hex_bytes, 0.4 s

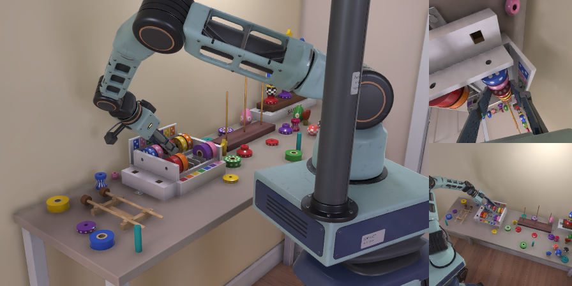R -137 505 1288, 36 69 62, -75 -17 63, 51. Base. Camera 591, 0 36 93, 100 -1 0

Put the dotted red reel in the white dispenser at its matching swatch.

82E7F982D800800800853800800800
